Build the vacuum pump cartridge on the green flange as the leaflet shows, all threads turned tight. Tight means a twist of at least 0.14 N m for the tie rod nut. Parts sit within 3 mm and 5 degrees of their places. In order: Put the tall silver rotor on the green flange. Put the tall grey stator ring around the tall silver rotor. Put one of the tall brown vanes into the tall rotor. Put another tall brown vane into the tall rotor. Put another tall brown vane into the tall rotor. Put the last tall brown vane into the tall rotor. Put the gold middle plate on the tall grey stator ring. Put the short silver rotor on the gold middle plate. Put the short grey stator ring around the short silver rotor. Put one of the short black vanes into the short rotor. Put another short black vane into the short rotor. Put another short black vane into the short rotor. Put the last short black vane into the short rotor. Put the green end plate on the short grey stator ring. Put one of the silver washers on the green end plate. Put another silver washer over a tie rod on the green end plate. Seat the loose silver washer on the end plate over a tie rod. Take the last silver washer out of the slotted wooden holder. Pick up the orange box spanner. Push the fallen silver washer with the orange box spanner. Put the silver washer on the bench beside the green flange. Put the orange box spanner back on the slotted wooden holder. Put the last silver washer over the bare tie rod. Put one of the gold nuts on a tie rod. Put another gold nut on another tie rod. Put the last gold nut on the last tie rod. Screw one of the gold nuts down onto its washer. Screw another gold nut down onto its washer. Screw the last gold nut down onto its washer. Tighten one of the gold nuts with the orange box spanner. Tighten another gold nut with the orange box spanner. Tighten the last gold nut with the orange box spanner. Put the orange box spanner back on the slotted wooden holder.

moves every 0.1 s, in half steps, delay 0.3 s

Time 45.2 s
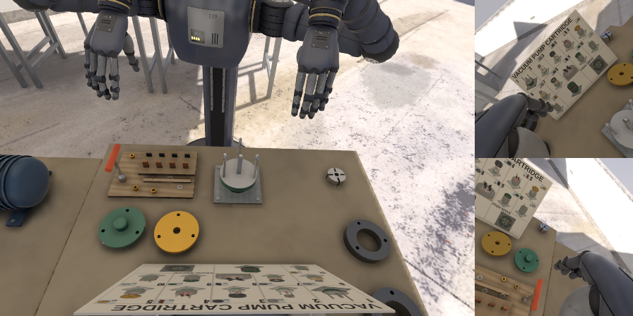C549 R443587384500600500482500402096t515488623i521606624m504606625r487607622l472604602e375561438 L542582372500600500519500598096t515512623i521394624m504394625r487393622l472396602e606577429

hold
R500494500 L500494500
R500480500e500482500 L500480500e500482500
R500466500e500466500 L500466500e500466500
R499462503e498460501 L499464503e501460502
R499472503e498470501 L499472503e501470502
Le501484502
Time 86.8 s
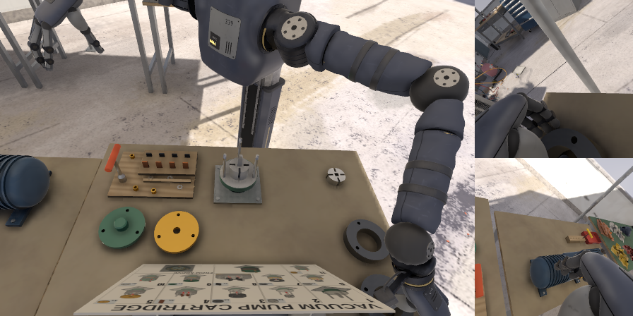C549 R414579393500600500430500428096t515488623i521606624m504606625r487607622l472604602e388553476 L601653277500600500431500572039t515480624i521426626m504426625r488426621l472424609e608569364

hold
hold
hold
hold
L503494501500510500500
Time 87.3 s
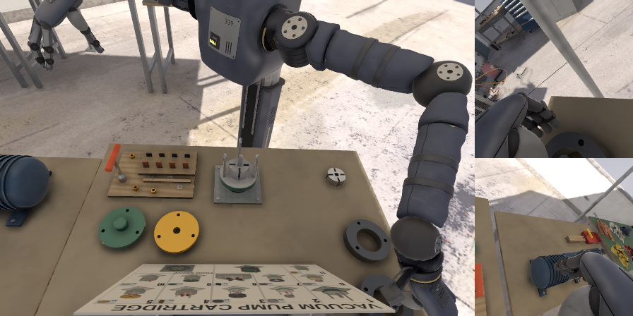C549 R414579393500600500430500428096t515488623i521606624m504606625r487607622l472604602e388553476 L601651277500600500431500573039t515480624i521426626m504426625r488426621l472424609e609568365

L504490502500520500500
L504488502500528500500
L502488503500534500500
L496488505500542500500
L491488504500548500500
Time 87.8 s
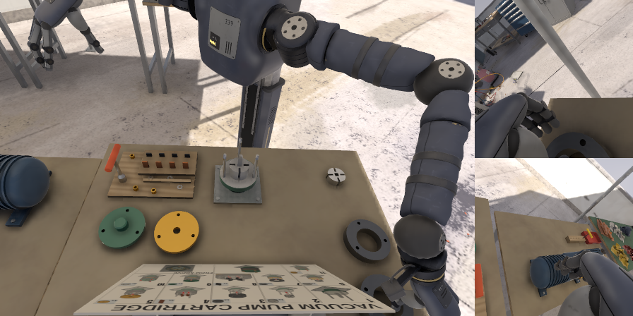C549 R414579393500600500430500428096t515488623i521606624m504606625r487607622l472604602e388553476 L601649278500600500439500579039t515480624i521426626m504426625r488426621l472424609e611565367

L485490503500550500500
L478494503501552502500
L473496504501552502500
L475496502500552500500
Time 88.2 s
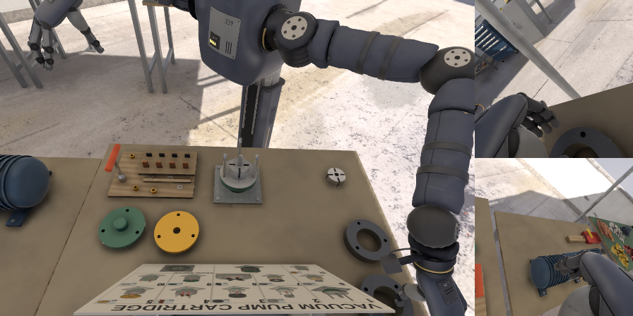C549 R414579393500600500430500428096t515488623i521606624m504606625r487607622l472604602e388553476 L600647278500600500468500595039t515480624i521426626m504426625r488426621l472424609e613561371

L475496502500552500500
L473496504500552500500
L473498504500552500500
L476500504500552500500
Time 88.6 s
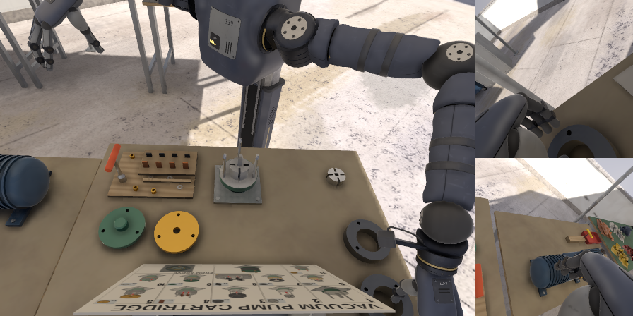C549 R414579393500600500430500428096t515488623i521606624m504606625r487607622l472604602e388553476 L594646279500600501512499599039t515480624i521426626m504426625r488426621l472424609e614561372

L479504502500550500500
L484508501500546500500
L491510501500540500500
L496512501498534501500
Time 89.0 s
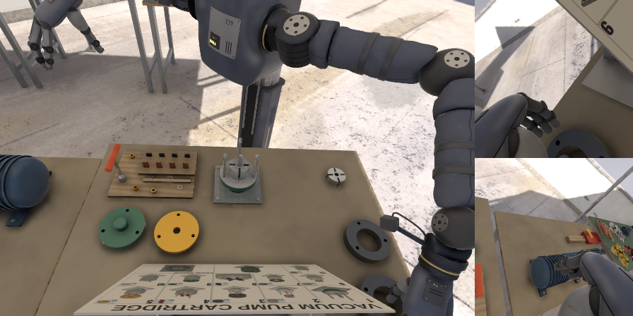C549 R414579393500600500430500428096t515488623i521606624m504606625r487607622l472604602e388553476 L589646280500600501548499588039t515480624i521426626m504426625r488426621l472424609e614567371

L496510501500524500500
L498506501500516500500
L501504502500510500500
hold
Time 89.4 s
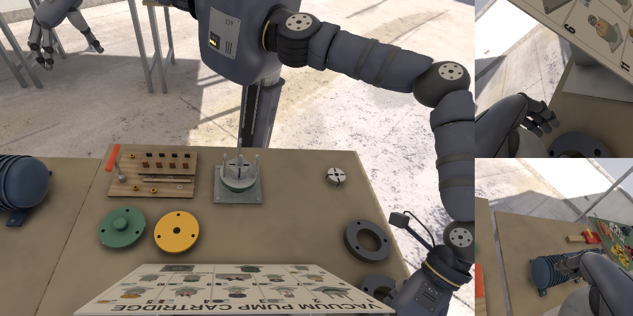C549 R414579393500600500430500428096t515488623i521606624m504606625r487607622l472604602e388553476 L587648279500600500567500574039t515480624i521426626m504426625r488426621l472424609e612571368

hold
hold
hold
hold
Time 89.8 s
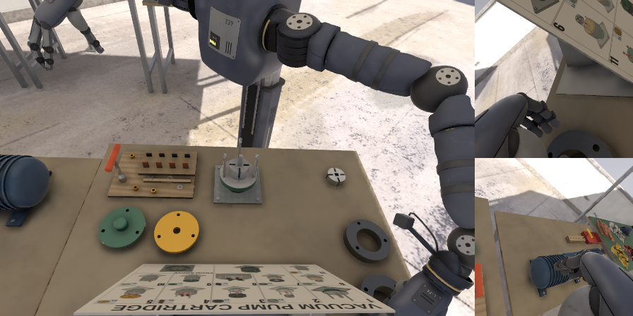C549 R414579393500600500430500428096t515488623i521606624m504606625r487607622l472604602e388553476 L587649280500600500572500570039t515480624i521426626m504426625r488426621l472424609e611571367

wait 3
L500514500
L498528501
L498536501
L500536500
L500530500
L500522500
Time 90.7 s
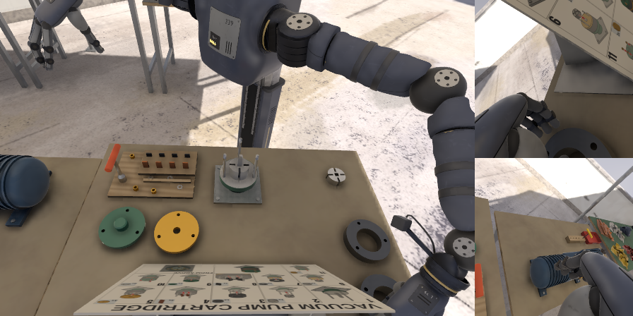C549 R414579393500600500430500428096t515488623i521606624m504606625r487607622l472604602e388553476 L587653280500600500572500570039t515480624i521426626m504426625r488426621l472424609e610572365

L501512502
hold
hold
hold
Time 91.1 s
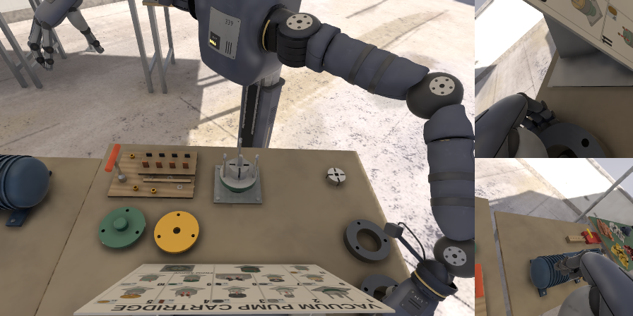C549 R414579393500600500430500428096t515488623i521606624m504606625r487607622l472604602e388553476 L587659280500600500572500570039t515480624i521426626m504426625r488426621l472424609e608573363

Lt500495500i500506500m500505500r500504500l500505500
hold
Lt500495500i500506500m500506500r500504500l500505500
Lt500496500i500506500m500506500r500504500l500505500
Lt500496500i500501500m500506500r500504500l500505500
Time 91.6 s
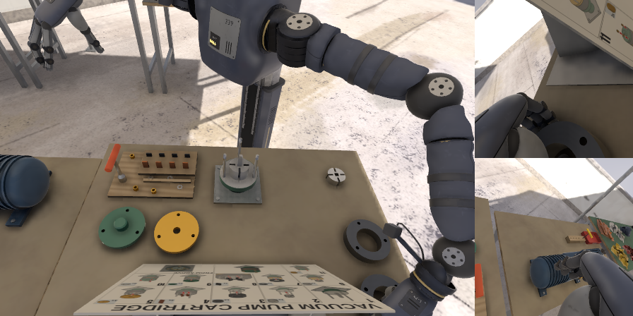C549 R414579393500600500430500428096t515488623i521606624m504606625r487607622l472604602e388553476 L587659280500600500572500570031t515477624i521431626m504430626r488429621l472427609e608573363

Lt500496500m500501499r500504500l500505500
Lt500496500m500499499r500504500l500505500
L501500502t500496500r500504500l500505500
Lt500496500r500504500l500505500
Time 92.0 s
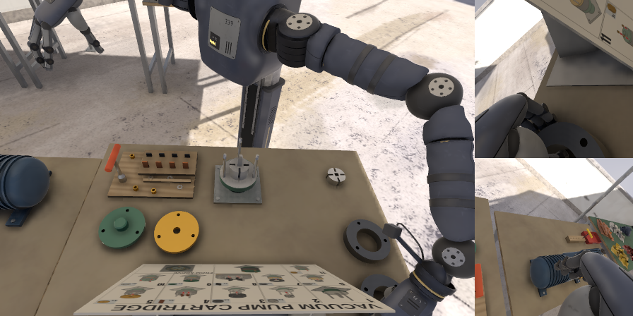C549 R414579393500600500430500428096t515488623i521606624m504606625r487607622l472604602e388553476 L587659280500600500572500570024t515472624i521432626m504434626r488433621l472433609e608573363

Lt500498500r500504500l500505500
Lt501487496i499510498m500505499r500501500l500499500
Lt503472488i499518494m501509497r500503499
Lt505462480i499524491m501512495r500505498
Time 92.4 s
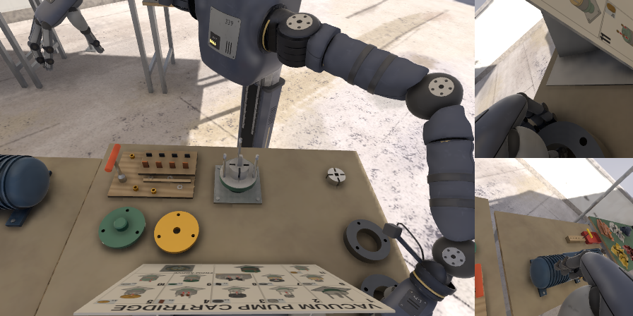C549 R414579393500600500430500428096t515488623i521606624m504606625r487607622l472604602e388553476 L587659280500600500572500570022t515469625i521432626m504432625r488438622l472440609e608573363

Lt505463481
Lt505463481i499524491m500512495
Ll500501500
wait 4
L497498499
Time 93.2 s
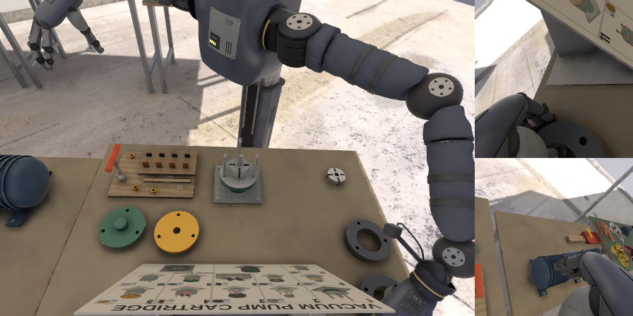C549 R414579393500600500431500428096t515488623i521606624m504606625r487607622l472604602e388553476 L587659280500600500572500570018t515467624i522434625m504434625r487439621l472438609e608573363

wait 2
L497496499502500496500
L496494498505500494500
L494492499507500493500
L494488499509500492500
L496486498511498488500
L499482498513498487500
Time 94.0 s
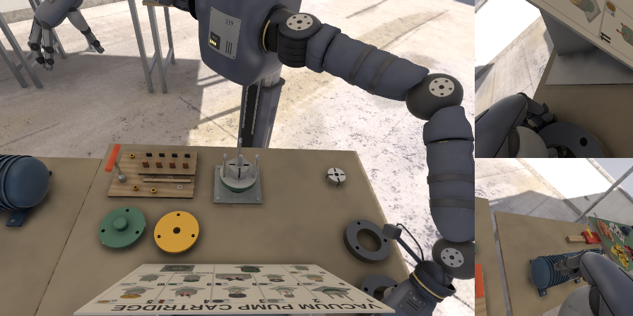C549 R414579393500600500431500428096t515488623i521606624m504606625r487607622l472604602e388553476 L587659280503600503572496569018t515467624i522434625m504434625r487439621l472438609e607573363

L497478499513500484500
L496478501515500483500
L497476499516498482500
L497476499516498482500
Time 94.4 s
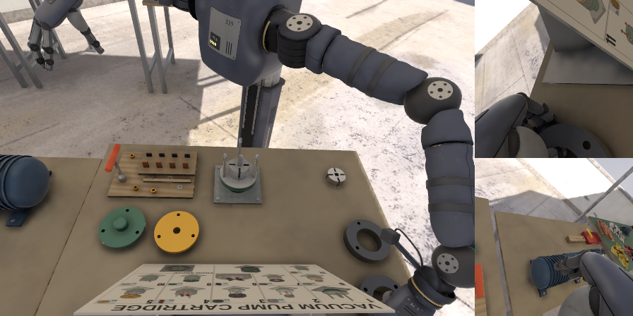C549 R414579392500600500430500428096t515488623i521606624m504606625r487607622l472604602e388553476 L587658279511599512571484569018t515467624i522434625m504434625r487440621l472438609e605574360

L496474501516500482500t505461479m501512496
L496472501516500482500
L497470502511500488500
L494460502
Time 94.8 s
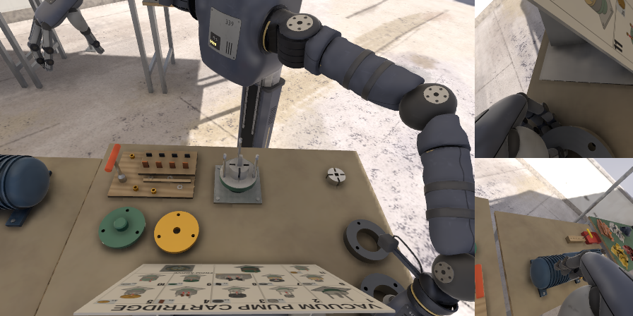C549 R414579392500600500430500428096t515488623i521606624m504606625r487607622l472604602e388553476 L587656279523595523568468566020t516468624i522433626m504433625r487441621l472438609e601576356

L497458502
L497460502
L496458505
L495452503
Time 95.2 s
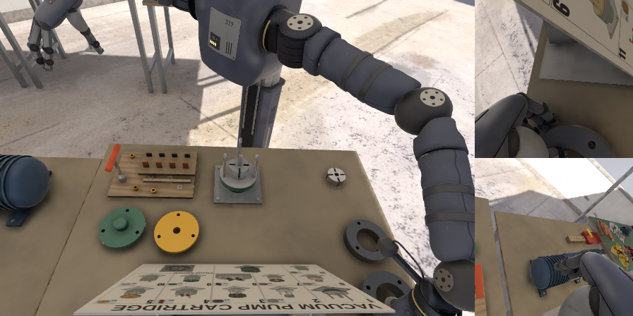C549 R414579392500600500430500428096t515488623i521606624m504606625r487607622l472604602e388553476 L587651279528592528566461564020t516467624i522432626m504433625r487441621l472438609e600575355

L495444503
L498438504
L498430504
L496426505
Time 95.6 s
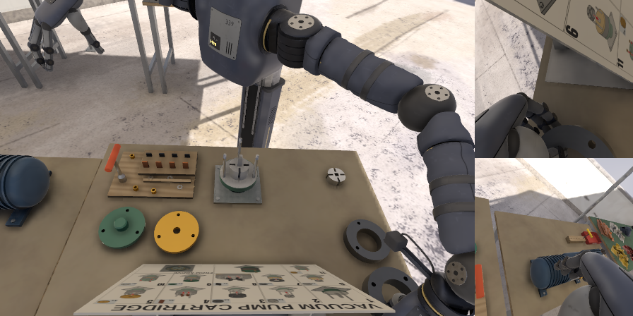C549 R414579392500600500430500428096t515488623i521606624m504606625r487607622l472604602e388553476 L587643279528592528566461564020t516467624i522432626m504433626r487441621l472438609e601574356

L495424503
L495424503t503462480m500514494
L493424504
L491424508
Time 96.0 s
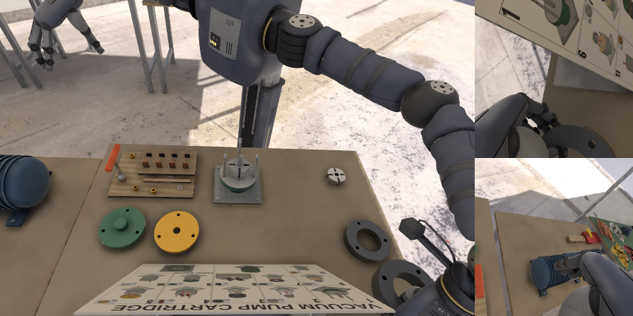C549 R414579392500600500430500428096t515488623i521606624m504606625r487607622l472604602e388553476 L587631279528592527566461564020t517467624i522432626m504433626r487441620l472438609e602573357

L486426515
L480430521
L476440526502504496500
L474452530502508496500
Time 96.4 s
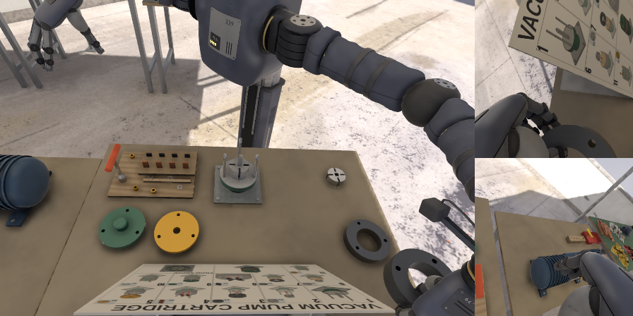C549 R414579392500600500430500428096t515488623i521606624m504606625r487607622l472604602e388553476 L586617279528592527566461565020t517467624i522432626m503433625r487441620l472438609e602572357

L469462536503514498500
L463468542503518498500
L454476550505520497500
L446482559505522497500e513506513
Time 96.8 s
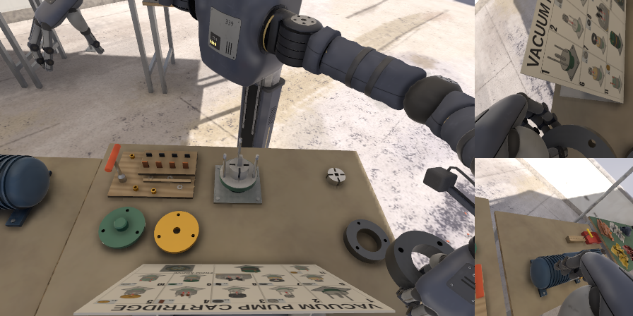C549 R414579392500600500430500428096t515488623i521606624m504606625r487607622l472604602e388553476 L582608284529592526568461562020t517467624i522432626m503433625r487441620l472438609e605572360

L438488566503522498500e515508514
L436492573503524498500t502462480e515506514
L430494579504526499500e511504509
L425496582505526497500e506502505
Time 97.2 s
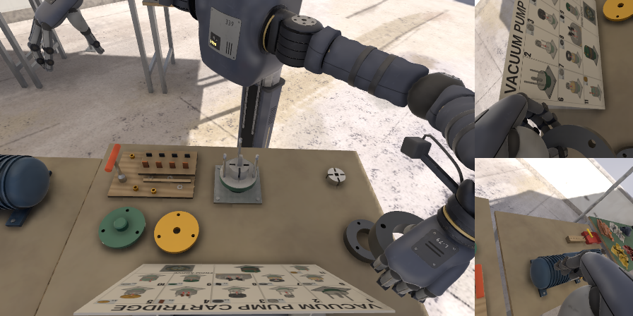C549 R414579392500600500430500428096t515488623i521606624m504606625r487607622l472604602e388554476 L572606295533592521577461550020t517467624i522432626m503433625r487441620l472438609e609572364

L420496586505528497500e502502499
L419498587503530498500e498500494
L420498588503530498500e492500488
L420496588505528497500e487498480
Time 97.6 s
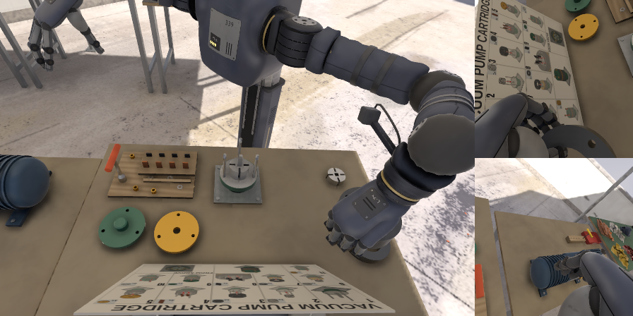C549 R414579392500600500430500428096t515488623i521606624m504606625r487607622l472604602e388554476 L557607311536592515586461533020t516467624i522432626m503433625r487441620l472438609e611573367

L421496587505528497500e479496473
L420498586502530496500t504462480m501513496e474494465
L424498583502528496500e464494461
L426496579502526496500
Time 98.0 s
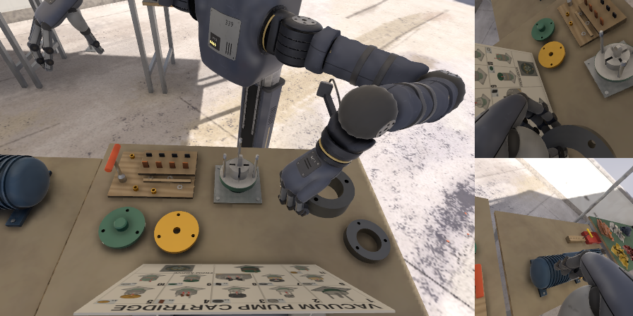C549 R414579392500600500430500428096t515488623i521606624m504606625r487607622l472604602e388553476 L540609330538592508591461513020t516467624i522432626m503433625r487441620l472438609e610573365

L432496575502524496500
L441496567502522496500
L466494540502512496500
L487490513
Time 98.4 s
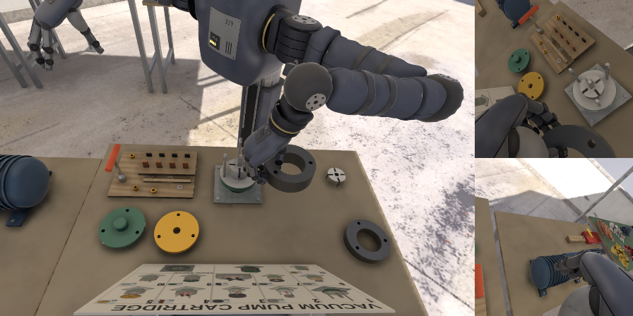C549 R414579393500600500430500428096t515488623i521606624m504606625r487607622l472604602e388553476 L522611349539592499592461490020t516467624i522431626m503433626r487441620l472438609e602572357

L498490501501500497500
hold
L499490503501500494500
L498488504500500493500
